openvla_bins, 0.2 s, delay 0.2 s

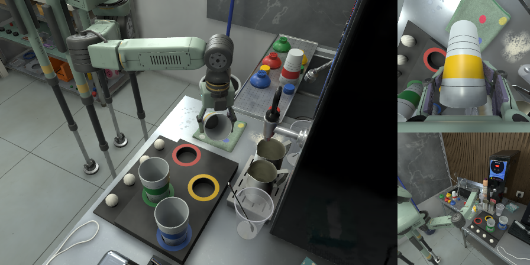R 51 -20 890, 1 70 72, 99 -12 10, 72. Base. Camera 1578, 0 -68 -73

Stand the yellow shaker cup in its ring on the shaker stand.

123 138 111 98 131 124 133 128 128 128
